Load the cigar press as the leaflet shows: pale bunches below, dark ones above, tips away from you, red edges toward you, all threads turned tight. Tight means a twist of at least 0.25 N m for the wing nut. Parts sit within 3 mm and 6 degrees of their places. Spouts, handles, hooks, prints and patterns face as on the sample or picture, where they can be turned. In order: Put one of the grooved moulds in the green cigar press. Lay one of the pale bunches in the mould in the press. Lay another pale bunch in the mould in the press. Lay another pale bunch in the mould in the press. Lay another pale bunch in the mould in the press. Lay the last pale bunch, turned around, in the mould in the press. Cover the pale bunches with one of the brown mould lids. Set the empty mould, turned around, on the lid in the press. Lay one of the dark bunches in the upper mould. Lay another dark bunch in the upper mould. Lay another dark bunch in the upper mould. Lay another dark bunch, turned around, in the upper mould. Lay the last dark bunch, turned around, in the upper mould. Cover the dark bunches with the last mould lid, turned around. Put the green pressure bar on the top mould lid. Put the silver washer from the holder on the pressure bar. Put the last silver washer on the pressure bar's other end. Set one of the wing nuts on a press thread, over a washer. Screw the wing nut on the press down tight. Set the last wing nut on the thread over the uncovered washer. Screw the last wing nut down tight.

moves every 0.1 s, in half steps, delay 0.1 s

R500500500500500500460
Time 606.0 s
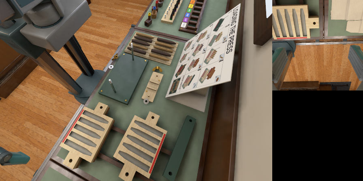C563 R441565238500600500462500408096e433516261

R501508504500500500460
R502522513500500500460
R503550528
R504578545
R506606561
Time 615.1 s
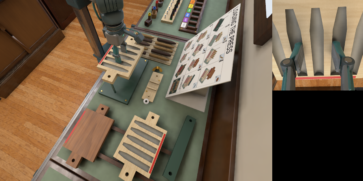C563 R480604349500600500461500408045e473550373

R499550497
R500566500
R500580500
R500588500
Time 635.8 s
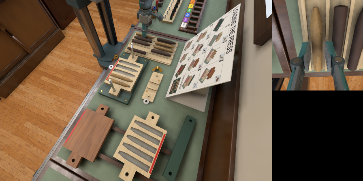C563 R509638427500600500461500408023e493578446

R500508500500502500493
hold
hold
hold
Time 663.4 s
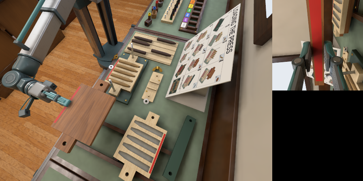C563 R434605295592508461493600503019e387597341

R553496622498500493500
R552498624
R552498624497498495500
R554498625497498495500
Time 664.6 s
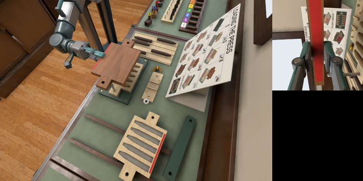C563 R459605349592501461499600501019e410598395

hold
R505502512
hold
hold
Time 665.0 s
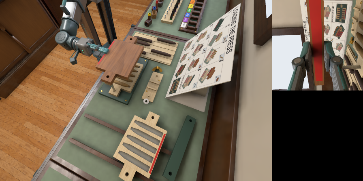C563 R461607355592500461500600500019e412600401

hold
R499500502
R499502502
R499508502
R501512503499502497500
R501522503
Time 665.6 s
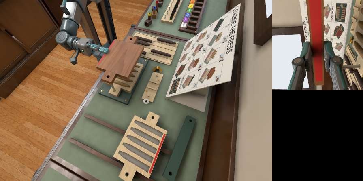C563 R461608355592500462500600500019e412600401

R501532503
R499550502
R500566500
R500580500502500501500
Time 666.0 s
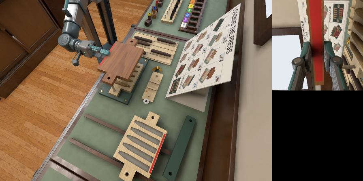C563 R461612356592500461500600500019e412605402

R500584500501500503500
R500578500504500508500
R500566500505500510500
R500548500505500512500
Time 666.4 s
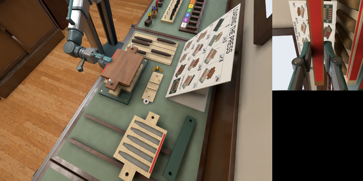C563 R461625355592502461499600501019e412614401

R502530501505500512500
hold
R500506500503500505510
R500502500499500502506
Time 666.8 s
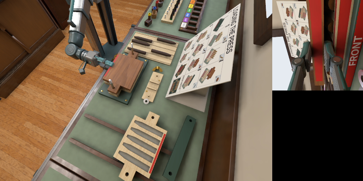C563 R461631356592509461492600504019e412616401

R500500500500500500500
hold
hold
R500500500503500505500
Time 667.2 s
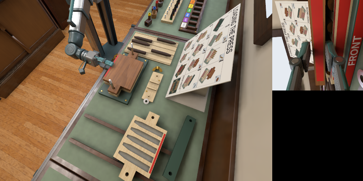C563 R461631356592510461491600504025e412616401

R500498500503500509500
R497498501508500520500
R495500503512502529500
R495502503514502534500
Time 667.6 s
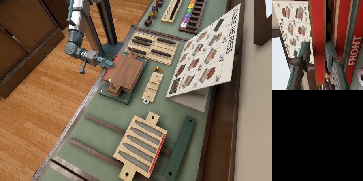C563 R461631356591514462487599506025e412614400

R492506504514500534500
R491510503512500527500
R488514505508500520500
R486512504
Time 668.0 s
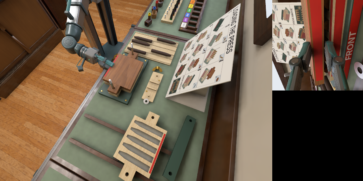C563 R461631356587532463470595513025e414605401

R486514506
hold
hold
hold
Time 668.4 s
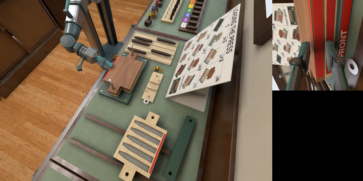C563 R459633357585537463466593515026e413605401

hold
R493498502
R486492506
R479472508
R476446509
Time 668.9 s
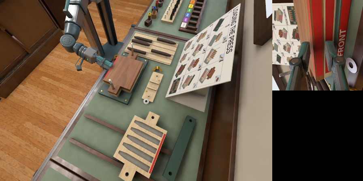C563 R458633357585537464466593515026e412604401

R480408508
R488378505
R496360501499500502500
R502358494499498504500
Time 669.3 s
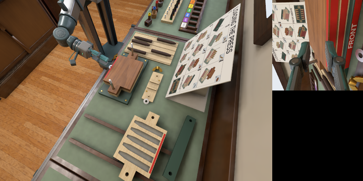C563 R455622358585537464466593515026e410594403

R512370483494496511500
R521392469491492516500
R536424448485488527500
R546458429479484538500
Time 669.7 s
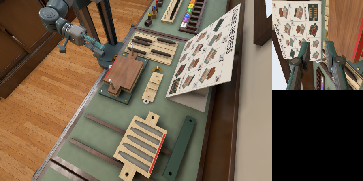C563 R456601356584541464461591512026e411576401

R561492410476476549500
R570516394473470557500
R575534384473464563500
R580546377473458565500
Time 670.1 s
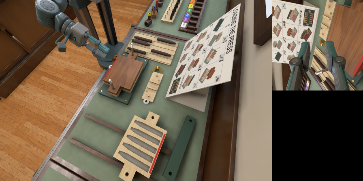C563 R464597344577556468440580497026e422565387

R582550375475454565500
R583552373477450566500
R583552373481448565500
R583552373486444563528
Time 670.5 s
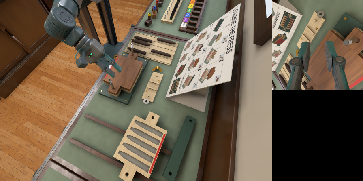C563 R476604325560576475420553471026e440562364

R582552375489442561500
R582552375494440559500
R582550375496438558500
R580550375501438555500
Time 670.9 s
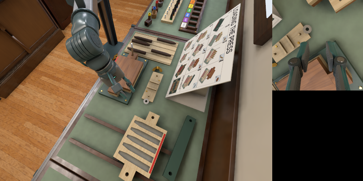C563 R489613305538591485421523443033e463561338

R579548378504438552500
R575546385507440549500
R562536406509450539500
R546528431507464530500
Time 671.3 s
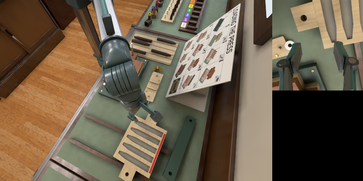C563 R501620286513599495440504420054e487564313

R526516460505478516500
R512508481
hold
hold
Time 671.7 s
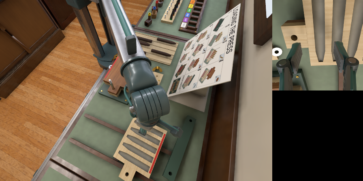C563 R507624277501600500454501411054e498567301

hold
B501499500
B503490500
B505475500
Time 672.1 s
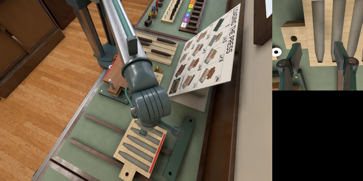C563 R507624277501600500454500411054e499567300

B508463500
B510460500
B508468500
B504483500
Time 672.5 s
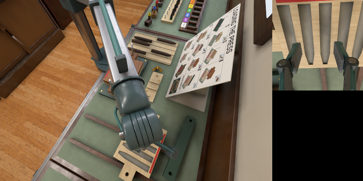C563 R501624262501600500454501411054e493567288

hold
hold
R502498501499500502500
hold
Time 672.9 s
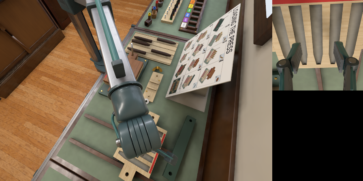C563 R500624261501600500454501411054e492567284

hold
R500500500
hold
hold
R500508500
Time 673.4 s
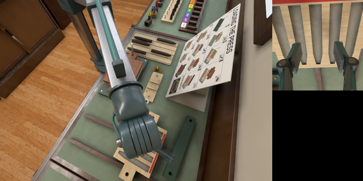C563 R500624260500600500454500411054e492567284

R502516501
R502530501
R502540501
R500542500
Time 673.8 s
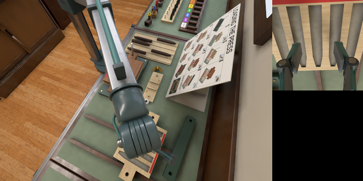C563 R500627260500600500454500411054e492569284

R500534500
R500522500
R500512500500498500460
R500504500500498500460
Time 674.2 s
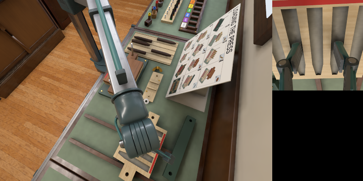C563 R500632260500600500454500411054e492574284

R500502500500500500460
R500500500500500500460
R500500500500500500490
R500500500500500500490
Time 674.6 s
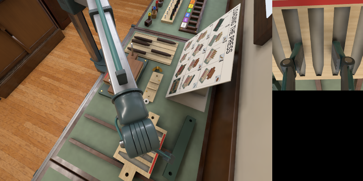C563 R500632260500600500455500411045e492574284

R500498500500502500490
R500490500500504500500
R500476500500510500500
R500444500500528500500
R499412502500550500500
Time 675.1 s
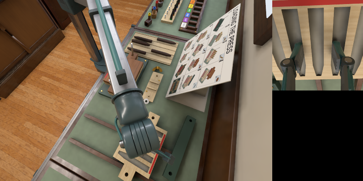C563 R500631260500600500453500412045e492573284

R498386508500576500500
R495374515500596500500
R491382533500608500500
R487400553500612500500
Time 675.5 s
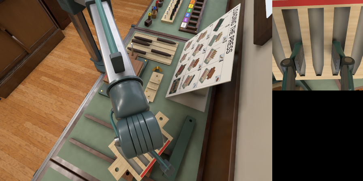C563 R500616261500600500426500432045e492560285

R481428578500612500500
R475450597500612500500
R471472617500612500500
R466486630500612500500
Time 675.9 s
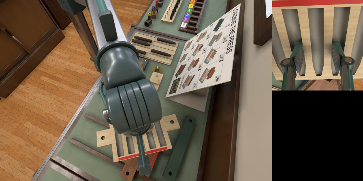C563 R498603271500600500401500486045e490548295

R465494640500614500500
R463500646502614501500
R463502648502614501500
R461502647502614501500
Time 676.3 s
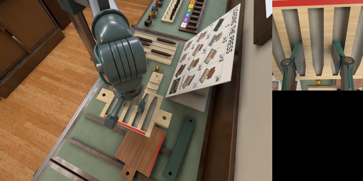C563 R493602292500600499411501545045e485547316

R461502647500614500500
R463502648500614500500
R463502648500614500500
R463502646500614500500
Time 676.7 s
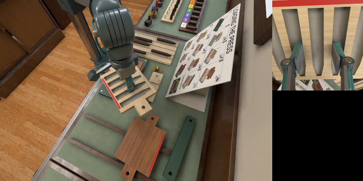C563 R487602315500600500453500588045e479548339

R465502642500610500500
R467502634500604500500
R473502609502584501500
R480500582502564501500
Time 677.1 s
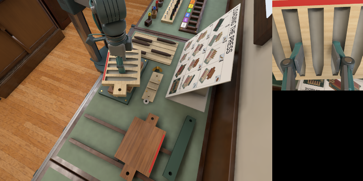C563 R482603337500600499511501599045e473549361

R487500546502538501500
R493498523
hold
hold
